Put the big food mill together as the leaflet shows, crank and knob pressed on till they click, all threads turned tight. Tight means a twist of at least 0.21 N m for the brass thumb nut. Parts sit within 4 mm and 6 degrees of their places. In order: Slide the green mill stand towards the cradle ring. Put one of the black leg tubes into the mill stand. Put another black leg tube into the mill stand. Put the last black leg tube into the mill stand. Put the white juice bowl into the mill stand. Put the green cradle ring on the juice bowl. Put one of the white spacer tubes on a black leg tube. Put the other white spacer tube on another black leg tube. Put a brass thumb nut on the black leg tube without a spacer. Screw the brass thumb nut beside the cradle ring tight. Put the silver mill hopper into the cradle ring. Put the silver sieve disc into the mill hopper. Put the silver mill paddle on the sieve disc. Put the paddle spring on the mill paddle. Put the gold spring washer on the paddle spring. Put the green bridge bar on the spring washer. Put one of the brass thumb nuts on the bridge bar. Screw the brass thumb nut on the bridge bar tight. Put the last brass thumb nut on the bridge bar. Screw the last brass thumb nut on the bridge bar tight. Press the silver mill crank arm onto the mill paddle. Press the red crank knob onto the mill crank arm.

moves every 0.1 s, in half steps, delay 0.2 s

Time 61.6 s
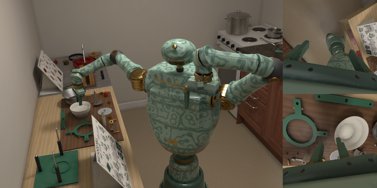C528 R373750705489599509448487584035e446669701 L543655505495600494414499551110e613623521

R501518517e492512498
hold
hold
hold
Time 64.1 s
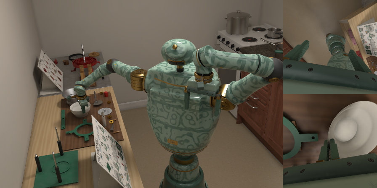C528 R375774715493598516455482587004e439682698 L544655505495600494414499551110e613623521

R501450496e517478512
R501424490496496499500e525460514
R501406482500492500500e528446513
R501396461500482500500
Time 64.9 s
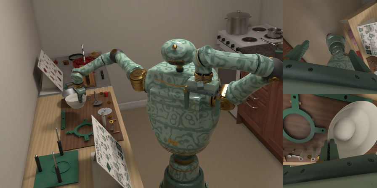C528 R375746705491599513441485580003e446667701 L543655505495600494414499551110e613623521

R500442362501440502500e491470487
R502452356501436502500e480478483
R500452354501436502500e472486481
R500454354499436502500e463492476
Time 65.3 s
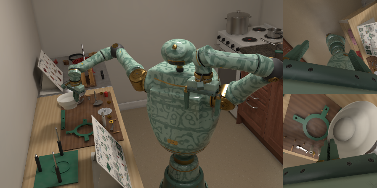C528 R374732679486598510415483550003e447658700 L543655505495600494414499551110e613623521

R500454354499436502500e453498469
R501452352499436504500e446502463
R503454353499436504500e440508457
R503460353499436504500e433520451
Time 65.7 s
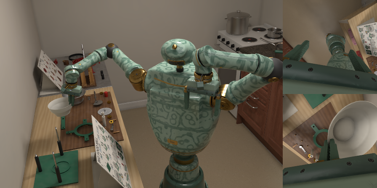C528 R374722648482598502402481507003e439656694 L543655505495600494414499551110e613623521

R502472356499436504500
R503494367497442503500
R502520384498450501500
R501554406498460501500
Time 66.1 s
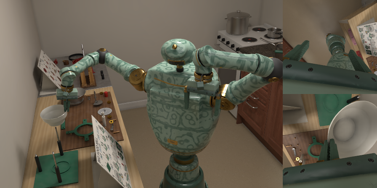C528 R374715621481598495408480467003e426659684 L543655505495600494414499551110e613623521

R501588427498468501500
R502616451497478503500
R500634471499488504500
R500640487499494502500
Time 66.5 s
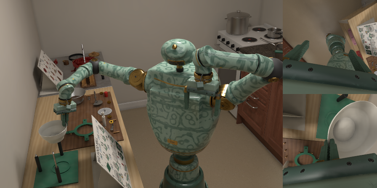C528 R374729599483598488424479439003e415670672 L543655505495600494414499551110e613623521

R501636498
R501614502
R501586502
R501546502
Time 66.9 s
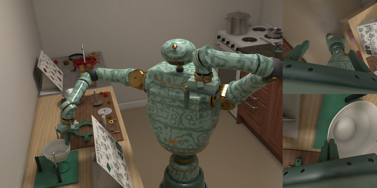C528 R374758596483598487427479435003e411680667 L543655505495600494414499551110e613623521

R501516502
hold
hold
hold
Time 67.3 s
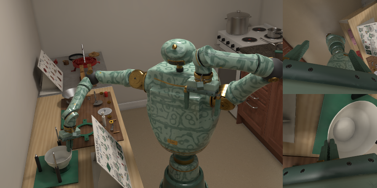C528 R375767597483598487427479436004e410684665 L543655505495600494414499551110e613623521

hold
R500496500
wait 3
R499502502498500501500
R499508502
R499514502498500501500
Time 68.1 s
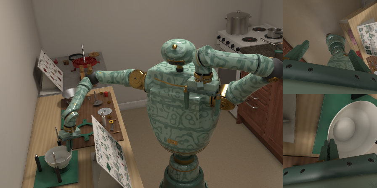C528 R375767597483598487426479436003e410684665 L543655505495600494414499551110e613623521

R499520504497500503500
R499518504
R499512502498500501500
R500510500
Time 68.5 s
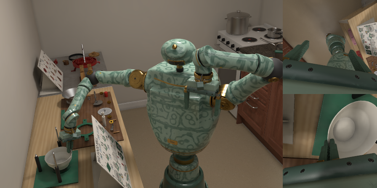C528 R374770597482597485427477436003e411685665 L543655505495600494414499551110e613623521

R500512500
R500512500
R500510500
hold
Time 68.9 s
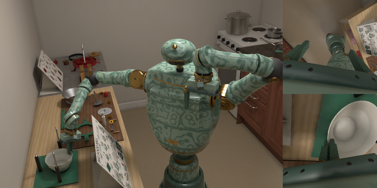C528 R374773597482597484427476436003e410686665 L543655505495600494414499551110e613623521

hold
hold
R500500500500500500532
hold
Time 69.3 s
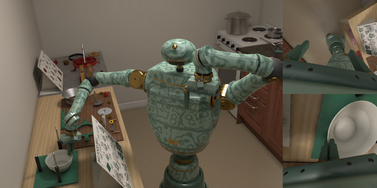C528 R374774597482597484427476436003e410687664 L543655505495600494414499551110e613623521

hold
R502498501
R501494502
R503468511
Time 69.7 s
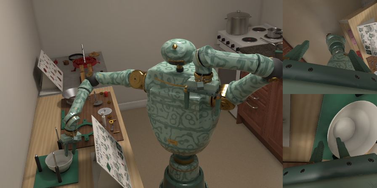C528 R374774597482597484427476436035e410687664 L543655505495600494414499551110e613623521

R503440524501498498500
R505418545503494497500
R508412569506492495540
R511420595506490494500e542406555
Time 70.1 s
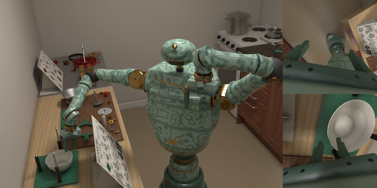C528 R374766601482597484427476435035e411681667 L543655505495600494414499551110e613623521

R515432617507488492500
R516452632509486490500
R516474641511484491500
R515502644511484491500
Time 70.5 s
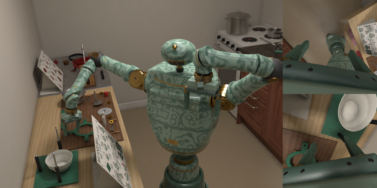C528 R377750622487598488432482429075e420662678 L543655505495600494414499551110e613623521

R515522644511484491500e539478531
R515542638511486491500e526498525
R514554627511488493500e512510516
R512560606508490494500e501520511
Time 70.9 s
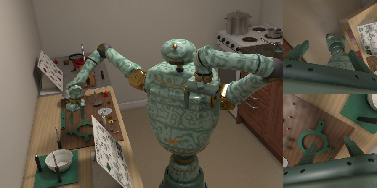C528 R380751652494600494440492421075e430651685 L543655505495600495414499551110e613623521

R511560583507490496500
R506556556
R504546535504496499500
R501524517
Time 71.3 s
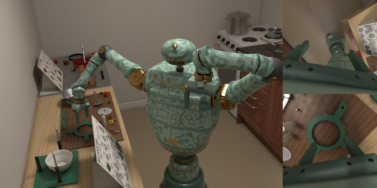C528 R383764673499600500446499416075e431655688 L543655505495600494414499551110e613623521

hold
hold
hold
R500500500
Re511514514
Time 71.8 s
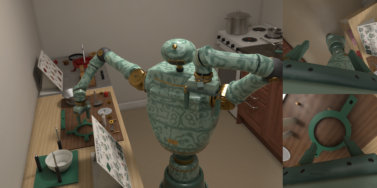C528 R383768676499600501447500415075e429658687 L543655505495600494414499551110e613623521

Re520524525
Re523530528
Re522530525
R500498500e523534526
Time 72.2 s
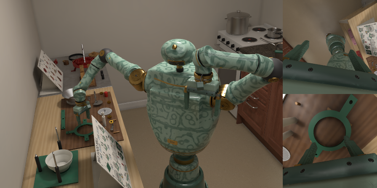C528 R383768676499600501447500415075e431661690 L543655505495600494414499551110e613623521

Re525538526
Re524540524
Re521538519
R499498502e520540517
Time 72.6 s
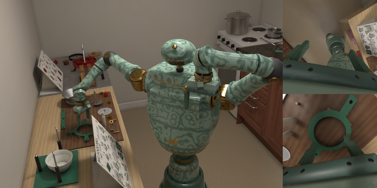C528 R383768676499600501447500415075e436668695 L543655505495600494414499551110e613623521

Re526550518
Re519542512
hold
hold
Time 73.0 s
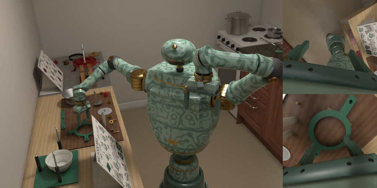C528 R383768676499600501447500415075e441677699 L543655505495600494414499551110e613623521

hold
hold
hold
R500512500
R500526500e493514496
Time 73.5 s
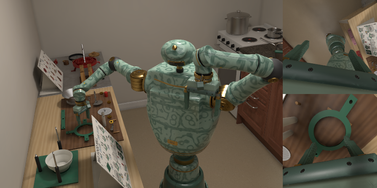C528 R383768676499600501447500415075e442679700 L543655505495600494414499551110e613623521

R500546500e488526492
R502560499e486532490 Le500498500
R502560499e483528488
R500550500e485524487 Le500496500
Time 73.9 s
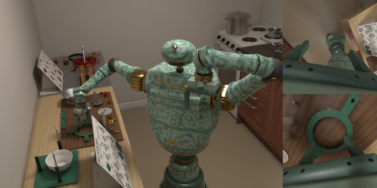C528 R383774676499600501447500415075e441682699 L543655505495600494414499551110e613623521

R500534500
R500518500500500500530
R502508501
R500504500
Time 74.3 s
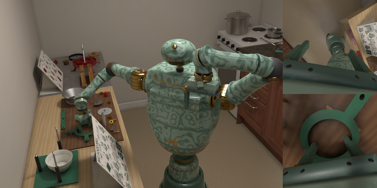C528 R383785676499600501447500415075e438687697 L543655505495600494414499551110e613623521

hold
hold
hold
hold
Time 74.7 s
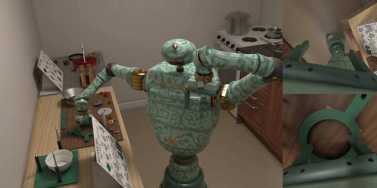C528 R383786676499600501447501415100e437688696 L543655505495600494414499551110e613623521

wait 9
R502470501
R502434501e520470517 Le502500501
R500398500e527458521
R501380498e528450519
R496370484e519446512
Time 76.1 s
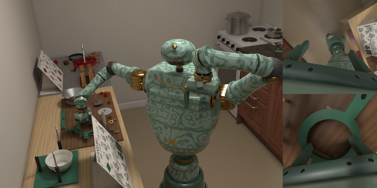C528 R383779676500600501447501415100e440684698 L543655505495600494414499551110e613623521

R488372463e504452501
R478388428e481468488
R471408395e451482468
R465428374500502500500e429492451
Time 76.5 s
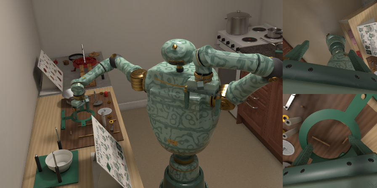C528 R382754672499600501447500415100e444674701 L543655505495600494414499551110e613623522

R461444365e419502438
R460450364498502499500e419508429
R461454365e420516419
R463466366
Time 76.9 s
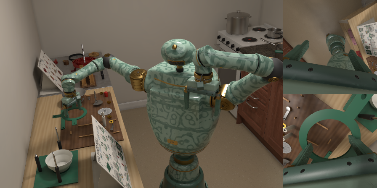C528 R374738647499600501446501416100e431672692 L543655505495600494414499551110e613623521

R461478365
R461494365500502500500
R461502365
R464508372
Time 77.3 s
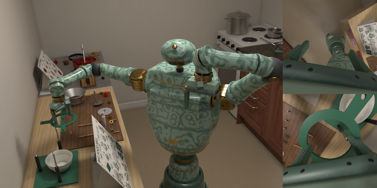C528 R366731619500600501445501417100e414676673 L543655505495600494414499551110e613623521

R466512385e472514387
R475512415
R485510447499500504500
R492506479
